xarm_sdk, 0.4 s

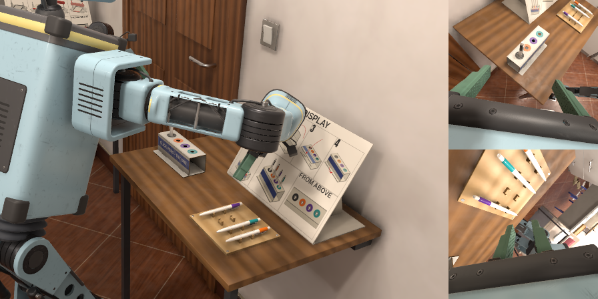R 286 -460 135, -60 22 -77, -74 -51 44, 30. L 483 30 210, 4 -70 -71, -100 -5 -1, 110. Base. Camera -890 -1028 849, 79 42 -44, 50 -86 8
right.set_servo_cartesian([286.3, -460.2, 134.6, 150.4, 28.1, -70.6])
right.set_gripper_position(235)
left.set_servo_cartesian([482.9, 29.9, 210.3, -179.3, -44.7, -87.8])
left.set_gripper_position(849)
base.move(0.0, 0.0, 0.0)

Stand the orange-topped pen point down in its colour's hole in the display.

right.set_servo_cartesian([253.5, -548.9, 106.5, 175.5, 38.2, -33.6])
left.set_servo_cartesian([483.0, 29.8, 210.2, -179.3, -44.6, -87.8])
base.move(-0.1, -0.1, 0.0)
